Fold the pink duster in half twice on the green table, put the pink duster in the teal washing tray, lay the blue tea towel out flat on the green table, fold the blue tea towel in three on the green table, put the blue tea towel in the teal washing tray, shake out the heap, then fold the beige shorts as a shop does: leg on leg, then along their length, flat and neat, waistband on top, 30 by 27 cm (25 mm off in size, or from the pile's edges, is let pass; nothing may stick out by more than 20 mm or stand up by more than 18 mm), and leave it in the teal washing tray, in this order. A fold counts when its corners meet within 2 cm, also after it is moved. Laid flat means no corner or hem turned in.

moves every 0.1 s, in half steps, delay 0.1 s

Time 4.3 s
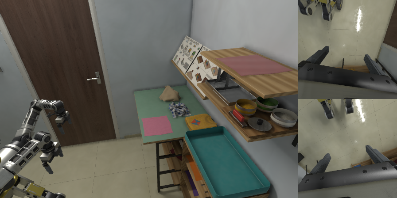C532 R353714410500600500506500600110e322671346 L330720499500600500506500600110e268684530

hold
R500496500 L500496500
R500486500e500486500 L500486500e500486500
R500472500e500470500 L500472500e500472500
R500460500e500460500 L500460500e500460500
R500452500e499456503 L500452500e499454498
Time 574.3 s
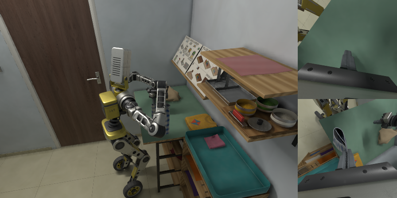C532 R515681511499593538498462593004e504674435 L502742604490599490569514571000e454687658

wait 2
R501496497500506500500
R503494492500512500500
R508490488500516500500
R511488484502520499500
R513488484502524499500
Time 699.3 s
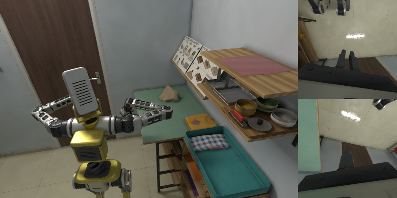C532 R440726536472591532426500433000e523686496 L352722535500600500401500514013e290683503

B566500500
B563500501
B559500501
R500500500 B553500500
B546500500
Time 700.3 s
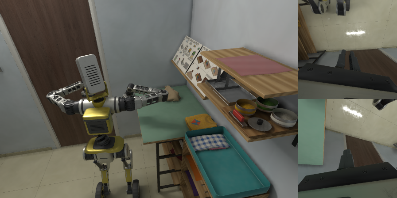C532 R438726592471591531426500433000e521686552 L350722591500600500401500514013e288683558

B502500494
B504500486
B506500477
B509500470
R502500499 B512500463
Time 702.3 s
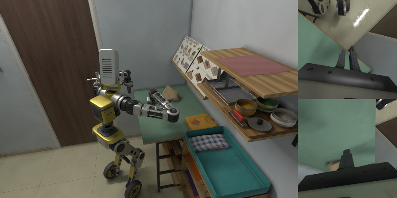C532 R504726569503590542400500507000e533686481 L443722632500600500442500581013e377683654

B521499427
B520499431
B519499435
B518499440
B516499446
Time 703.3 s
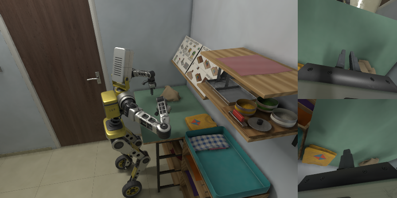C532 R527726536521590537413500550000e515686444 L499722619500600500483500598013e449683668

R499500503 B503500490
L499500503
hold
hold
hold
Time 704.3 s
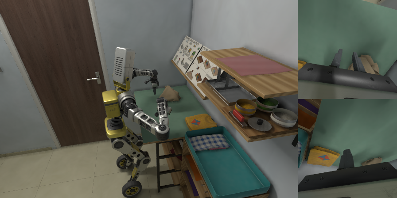C532 R528726533523590536415500553000e513686442 L506719622502600501486499599031e454682668

L538466568505502491500
L544468572507502491514
L545472574507500491500
L546476576507500491513
L549482577507498491500
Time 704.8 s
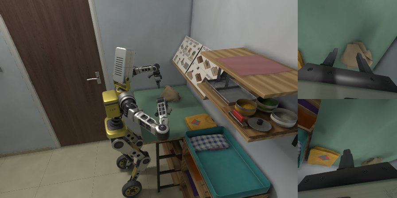C532 R528726533523590536415500553000e513686442 L517711641510599506487495599071e451679670

L551488576507494491513
L553490577509490490500
L551492576509490490510
L547494569507492491500e515492494
L541496559506492493505e517490493
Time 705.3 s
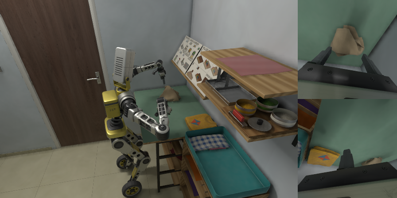C532 R528726533523590536415500553000e513686442 L531707662518597513480491598094e454678669

L533498545506494493500e515490494
L524500531504496494500e511498495
L514500518503498497500
hold
L500500500
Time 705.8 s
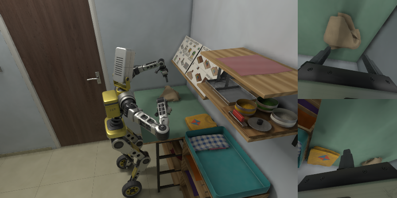C532 R528726533523591536415500553000e513686442 L537707671521596517476488596099e457676667

hold
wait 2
L489512494498500501500
L474526491496502502500
L459542487494504501500
L449554483492506501500
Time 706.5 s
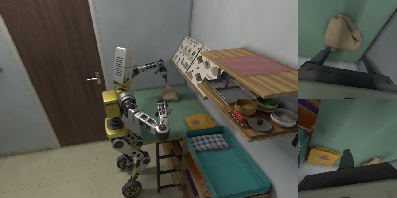C532 R528726533523590536415500553000e513686442 L535710670521596516476489597099e454678668

L445558483492506501500
L445558483490506502500
L445558483490506502500
L445556483492504501500
L457542486494504501500
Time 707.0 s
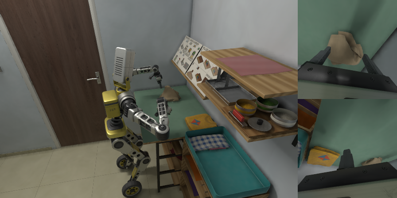C532 R528726533523590536415500553000e513686442 L520725666521598507482497598099e438684673

L472528490
L487514495
L497504499498500501500
hold
hold
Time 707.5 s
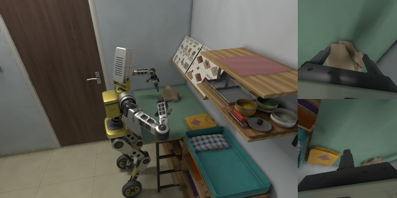C532 R528726533523590536415500553000e513686442 L513732663521598504484500599099e431685674

hold
L505508491500498500497
L512518482499496498500
L519528474498492496495
L522534471498490496491
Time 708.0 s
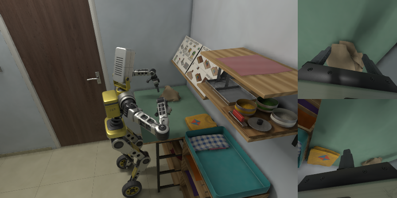C532 R528726533523590536415500553000e513686442 L515734662521598503482501598096e432686674

L526542469498488496500e524510496
L531544471498488494495
L534546477498490494500
L533548481498494496496
L537548484499496498500
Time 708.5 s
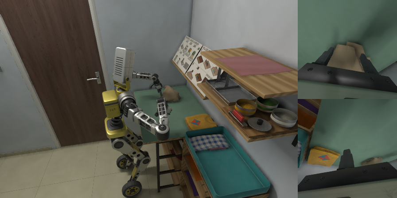C532 R528726533523590536415500553000e513686442 L522745654525597504472503596082e439690672

L538546488
L531546491
L524540496
L516532497
L510524498502500499497
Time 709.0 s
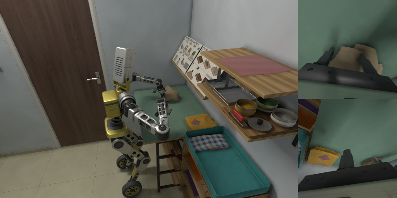C532 R528726533523590536415500553000e513686442 L531758651525597504470504595078e448696669

L504514500
hold
hold
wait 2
L500500500498500501487
hold
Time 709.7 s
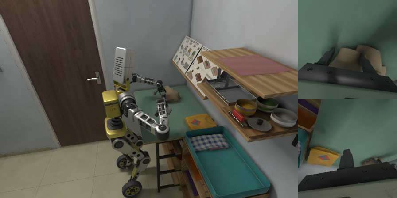C532 R528726533523590536415500553000e513686442 L532761651525597505470503595075e450697668

hold
L500500500500502500490
L500502500500502500490
L500502500500500500490
L500500500500500500490
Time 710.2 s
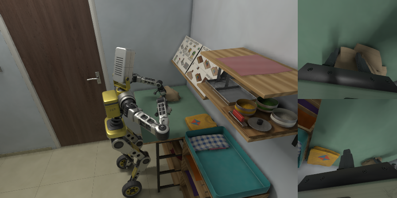C532 R528726533523590536415500553000e513686442 L532761651525597504471504596052e450697668

L500500500500500500490
L500500500500500500493
hold
hold
L500500500500500500490
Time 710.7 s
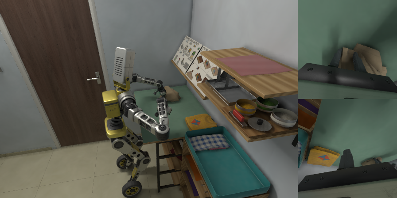C532 R528726533523590536415500553000e513686442 L532761651525597504471504596035e450697668

L500500500500500500490
L500500500500500500490
L500500500500500500490
L500500500500500500494
hold
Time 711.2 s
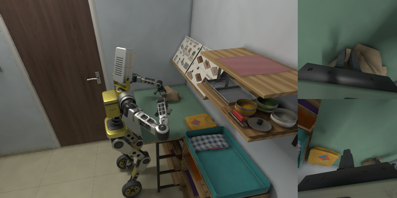C532 R528726533523590536415500553000e513686442 L532761651525597504471504596016e450697668

L500500500500500500494
L500500500500500500494
hold
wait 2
L500502500500500500490
hold
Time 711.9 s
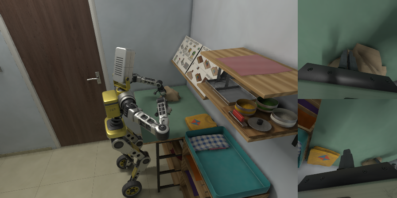C532 R528726533523590536415500553000e513686442 L532761651525597504471503596004e450697668

hold
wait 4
R501500502500494496500 L500490500499500498500
R503500503502486490510 L499476498501502497500
R503502503504480485507 L499460498500502496500
R504502505505476482500 L499448498502502495500
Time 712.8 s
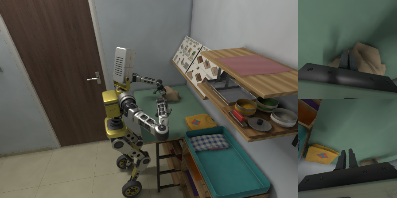C532 R528726534525589539412504547010e512686441 L532757651527596504472504596004e449696668

R505500507505474481504 L497438499502504495500
R505498507506472480506 L498432496502504495500e489470509
R503500507506470480500 L496428495502502495500
R505500507506470478504 L494424492503504492500
R505498507506472478500 L494414492503506488500
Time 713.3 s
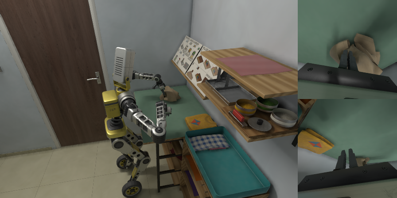C532 R530726535529581550405520523014e507686436 L531739650532595505475503597004e446690670

R505496507508474477506 L493404490506506484500
R507496506508476477500 L493398488508506479500
R507498506508478477505 L492394482509506476500
R505496507508480479500 L489394479508506477500
R502496506506480480504 L488394477508506479500e487470506
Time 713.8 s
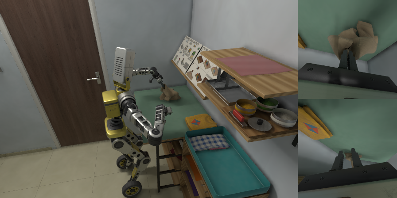C532 R531725537532571563408539503025e501686432 L529712646549587509480501598004e440683672

R502496504506480480500 L488394477508506479500e492466501
R502496504506482480505 L487394475506508480500
R502496506507482482500 L487394475506508480500
R502496506507480482505 L487394475508506479500
R504496505506480480500 L489394474508506479500
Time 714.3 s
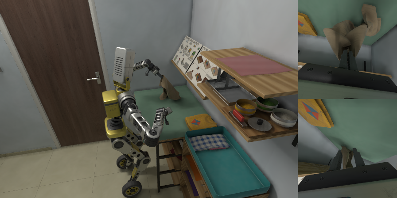C532 R532724539532560573418556489039e496685429 L525683639566574511486497599004e438675673

R504496505506482480504 L487392475508506479500
R502494506507484482500 L488392477506504480500
R502494504509486481504 L488392477506504480500e517456488
R503494503509488481500 L490390478506502480500
R504492505509488481503 L489390479506502480500
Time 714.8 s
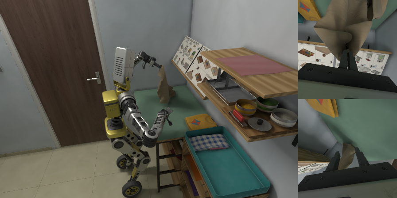C532 R533723540530549582432571482047e493684428 L522653633579560513489493599004e443666671

R504492505510488483500 L489392479506502480500
R503492503510490483504 L489390479506500480500
R503490503509490481500 L489388479506500480500
R502490506508488483504 L489392481506502480500
R502490506507490486500 L490408482507502482500e506456478
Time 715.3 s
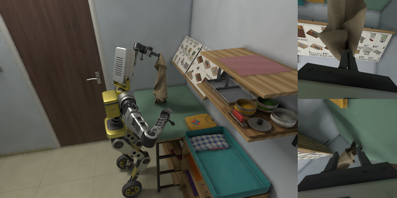C532 R534720541529536589448584482058e492684427 L519623627589544515489489599004e450653665

R503490503507492486500 L494422485505500482500
R501490502507492486504 L494426487504500485500
R503492501505492487500e497508499 L494426487504500485500e506468478
R503490501505492487500 L492424486504500485500e500460480
R503490503507492486504 L489420485504502485500e499458478
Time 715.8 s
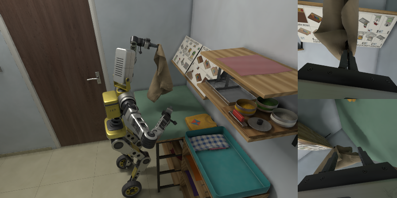C532 R535717542526528592460590484062e492686427 L517601623594530516487486598004e452642658

R502492506508490483500 L490412482505502482500
R502486506509488481500 L491398480506500480500
R502486504508490483500 L489402481505500482500
R503488501507492486504 L490414482505502482500
R503490501506494489500e494524502 L494432487504502485500
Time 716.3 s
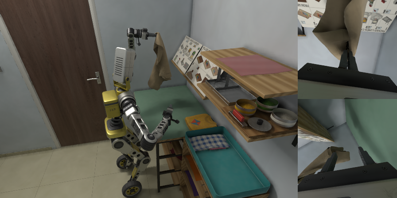C532 R535714543521518596475596488070e491690427 L514577618597516516486484598004e452630649

R501492502505494491500 L496450491504500489500
L498474494
L499492498
L499498503499500498500
hold
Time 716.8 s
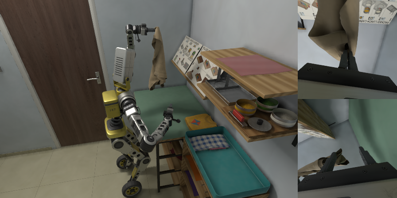C532 R536713543518514597480597490070e490694427 L513568616598509516485483597004e452625643

L500500500
hold
hold
R498500501 L500500500
hold
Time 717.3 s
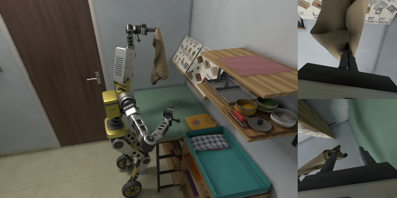C532 R536713543518514597480597490070e490694427 L513568617598509516485483597004e452625643

hold
hold
hold
hold
hold
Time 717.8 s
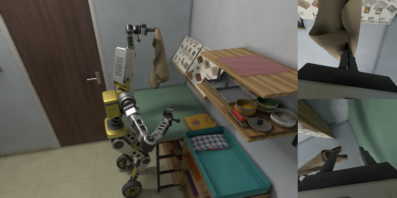C532 R535713543518514597480597490070e490694427 L514568617598509516485483597004e452625643

hold
hold
hold
hold
hold
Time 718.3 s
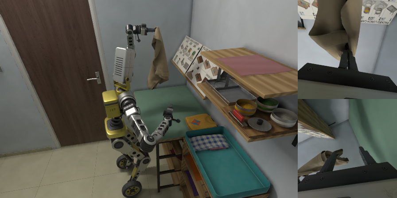C532 R535713543518514597480597490070e490694427 L514568617598509516485483597004e452625643

hold
hold
hold
hold
hold
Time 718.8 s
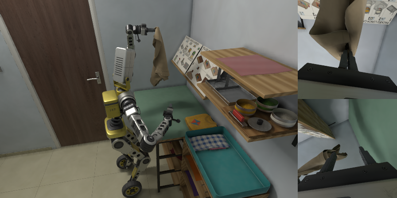C532 R535713543518514597480597490070e490694427 L514568617598509516485483597004e452625643

hold
hold
hold
hold
hold
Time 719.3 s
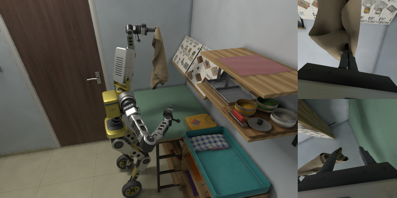C532 R535713543518514597480597490070e490694427 L514568617598509516485483597004e452625643

hold
hold
hold
hold
hold
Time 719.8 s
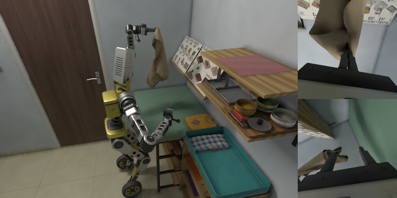C532 R535713543518514597480597490070e490694427 L514568617598509516485483597004e452625643

hold
hold
hold
hold
hold
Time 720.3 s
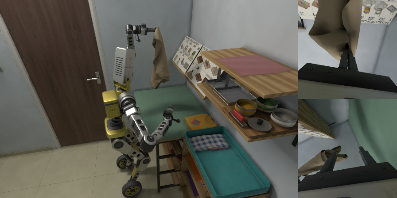C532 R535713543518514597480597490070e490694427 L514568617598509516485483597004e452625643

hold
hold
hold
hold
hold
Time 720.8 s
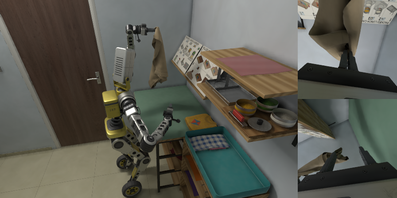C532 R535713543518514597480597490070e490694427 L514568617598509516485483597004e452625643

hold
hold
hold
hold
hold
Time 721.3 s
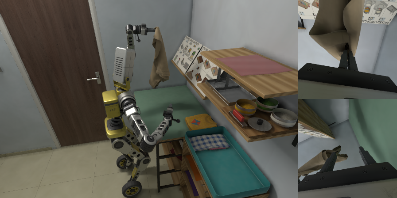C532 R535713543518514597480597490070e490694427 L514568617598509516485483597004e452625643

hold
hold
hold
hold
hold
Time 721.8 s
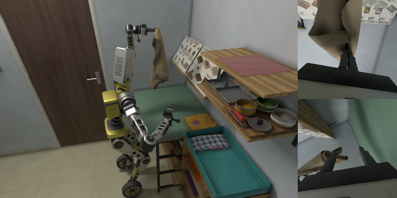C532 R535713543518514597480597490070e490694427 L514568617598509516485483597004e452625643

hold
hold
hold
hold
hold
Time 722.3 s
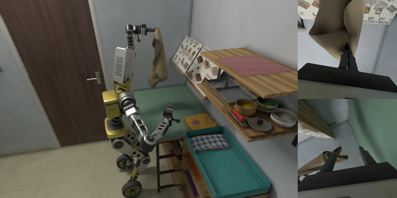C532 R535713543518514597480597490070e490694427 L514568617598509516485483597004e452625643

hold
hold
hold
hold
hold
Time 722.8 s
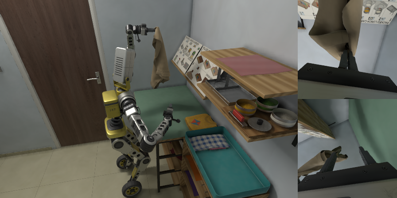C532 R535713543518514597480597490070e490694427 L514568617598509516485483597004e452625643

hold
hold
hold
hold
hold
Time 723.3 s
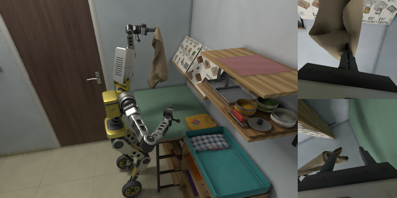C532 R535713543518514597480597490070e490694427 L514568617598509516485483597004e452625643

hold
hold
hold
hold
hold
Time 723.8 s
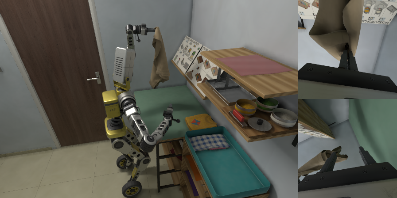C532 R535713543518514597480597490070e490694427 L514568617598509516485483597004e452625643

hold
hold
hold
hold
hold
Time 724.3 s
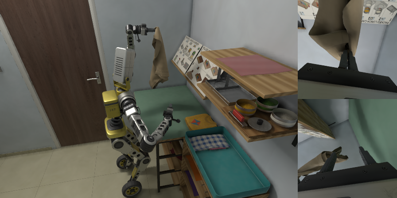C532 R535713543518514597480597490070e490694427 L514568617598509516485483597004e452625643

hold
hold
hold
hold
hold
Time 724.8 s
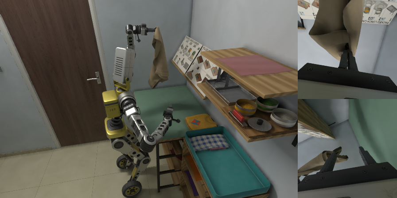C532 R535713543518514597480597490070e490694427 L514568617598509516485483597004e452625643

hold
hold
hold
hold
hold
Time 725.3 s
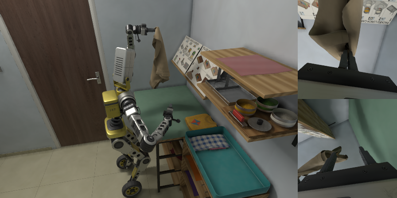C532 R535713543518514597480597490070e490694427 L514568617598509516485483597004e452625643

hold
hold
hold
hold
hold
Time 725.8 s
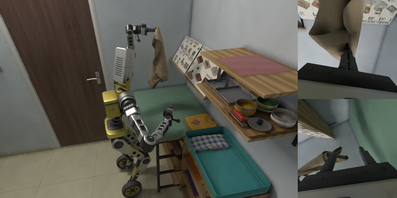C532 R535713543518514597480597490070e490694427 L514568617598509516485483597004e452625643

hold
hold
hold
hold
hold
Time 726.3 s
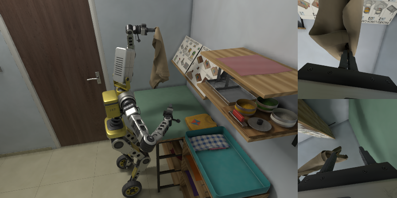C532 R535713543518514597480597490070e490694427 L514568617598509516485483597004e452625643

hold
hold
hold
hold
hold
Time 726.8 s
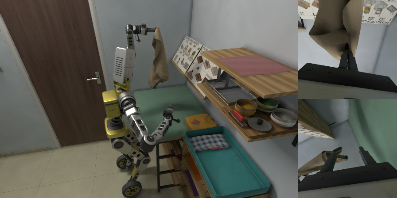C532 R535713543518514597480597490070e490694427 L514568617598509516485483597004e452625643

hold
hold
hold
hold
hold
